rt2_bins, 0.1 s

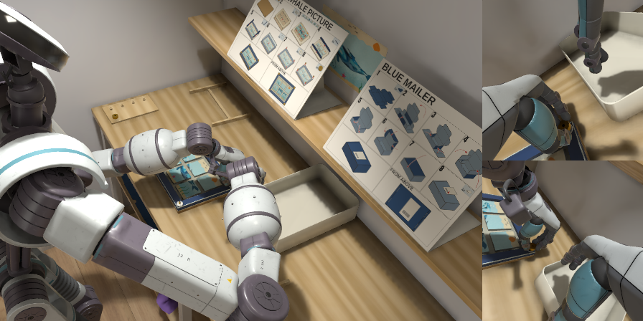R 617 -53 135, 0 1 -100, 82 58 0, 110, tips 22 -7 153, 34 123 155, 9 123 155. L 646 104 62, 0 1 -100, -100 -1 0, 14, tips 22 -41 153, 34 -76 155, 9 -75 154. Base. Camera -25 -972 1342, 40 61 -68, 86 -51 5

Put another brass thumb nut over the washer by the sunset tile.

0 128 128 128 128 128 128 20 128 128 128 128 128 128 128 128 128 128 128 127 128 128 108 254 128 128 128 128 127 128 128 128 128 128 128 128
